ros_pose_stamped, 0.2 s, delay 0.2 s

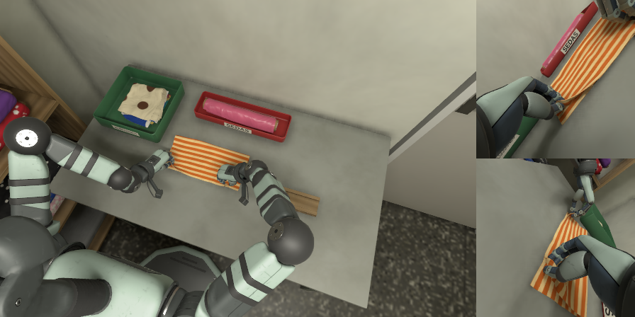R 475 -127 14, -1 0 -100, 9 100 0, 12, tips 12 27 104, 17 51 105, 3 51 105, -11 52 102. L 471 94 24, 28 -4 -96, -95 14 -29, 0, tips 12 -38 103, 19 -45 105, 4 -45 105, -11 -41 102. Base. Camera 177 -282 957, 39 15 -91, 34 -94 -1
right_pose: {position: {x: 0.4750, y: -0.1269, z: 0.0144}, orientation: {x: -0.047, y: -0.999, z: 0.000, w: 0.003}}
right_gripper: {position: 0.0118}
right_thumb: {thumb_x: 0.0124, thumb_y: 0.0270, thumb_z: 0.1045}
right_index: {index_x: 0.0174, index_y: 0.0513, index_z: 0.1054}
right_middle: {middle_x: 0.0034, middle_y: 0.0515, middle_z: 0.1054}
right_ring: {ring_x: -0.0108, ring_y: 0.0518, ring_z: 0.1020}
left_pose: {position: {x: 0.4714, y: 0.0937, z: 0.0243}, orientation: {x: -0.646, y: 0.750, z: -0.110, w: 0.094}}
left_gripper: {position: 0.0000}
left_thumb: {thumb_x: 0.0116, thumb_y: -0.0376, thumb_z: 0.1027}
left_index: {index_x: 0.0187, index_y: -0.0446, index_z: 0.1049}
left_middle: {middle_x: 0.0035, middle_y: -0.0453, middle_z: 0.1045}
left_ring: {ring_x: -0.0108, ring_y: -0.0409, ring_z: 0.1025}
base: {forward: 0.0000, left: 0.0000, turn_left: 0.000}

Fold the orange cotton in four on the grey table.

right_pose: {position: {x: 0.4754, y: -0.1318, z: 0.0143}, orientation: {x: -0.047, y: -0.999, z: -0.007, w: 0.002}}
right_gripper: {position: 0.0211}
right_thumb: {thumb_x: 0.0125, thumb_y: 0.0213, thumb_z: 0.1044}
right_index: {index_x: 0.0174, index_y: 0.0570, index_z: 0.1052}
right_middle: {middle_x: 0.0033, middle_y: 0.0573, middle_z: 0.1053}
right_ring: {ring_x: -0.0108, ring_y: 0.0571, ring_z: 0.1020}
left_pose: {position: {x: 0.4713, y: 0.0937, z: 0.0243}, orientation: {x: -0.646, y: 0.750, z: -0.110, w: 0.094}}
left_thumb: {thumb_x: 0.0144, thumb_y: -0.0492, thumb_z: 0.0975}
left_index: {index_x: 0.0169, index_y: -0.0366, index_z: 0.1018}
left_middle: {middle_x: 0.0038, middle_y: -0.0428, middle_z: 0.1033}
left_ring: {ring_x: -0.0108, ring_y: -0.0408, ring_z: 0.1025}
base: {forward: 0.0000, left: -0.0001, turn_left: 0.000}
